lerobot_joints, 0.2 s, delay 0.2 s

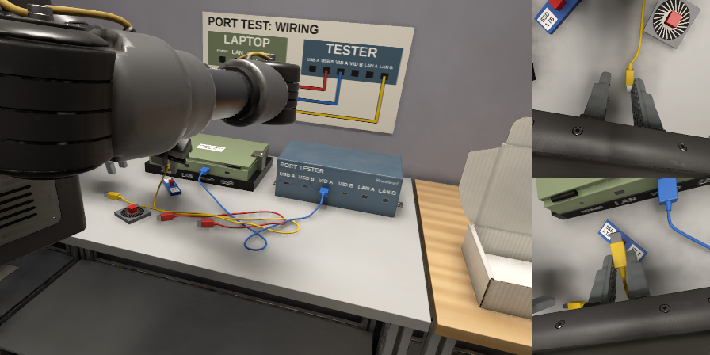R joints 81 -4 -94 91 -62 -34 153, 522 140 80, 41 38 -83, 43 -88 -19, 14. L joints 106 39 -123 129 -55 -10 95, 431 225 87, 11 -16 -98, -98 -18 -8, 26. Torso joints 764. Base. Camera -65 -561 476, 75 52 -42, 59 -81 6
{"right_j1.pos": 81.4, "right_j2.pos": -3.9, "right_j3.pos": -94.1, "right_j4.pos": 91.0, "right_j5.pos": -62.2, "right_j6.pos": -34.2, "right_j7.pos": 152.8, "right_grip.pos": 13, "left_j1.pos": 106.2, "left_j2.pos": 39.1, "left_j3.pos": -122.9, "left_j4.pos": 129.5, "left_j5.pos": -55.0, "left_j6.pos": -9.7, "left_j7.pos": 94.5, "left_grip.pos": 23, "t1.pos": 763.5, "forward.pos": 0.0, "left.pos": 0.0, "turn_left.pos": 0.0}

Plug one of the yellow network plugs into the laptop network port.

{"right_j1.pos": 81.1, "right_j2.pos": -14.7, "right_j3.pos": -99.1, "right_j4.pos": 79.4, "right_j5.pos": -68.1, "right_j6.pos": -42.3, "right_j7.pos": 158.3, "right_grip.pos": 0, "left_j1.pos": 106.0, "left_j2.pos": 38.5, "left_j3.pos": -124.5, "left_j4.pos": 129.7, "left_j5.pos": -57.5, "left_j6.pos": -7.5, "left_j7.pos": 105.6, "left_grip.pos": 23, "t1.pos": 763.7, "forward.pos": 0.2, "left.pos": 0.0, "turn_left.pos": 0.0}
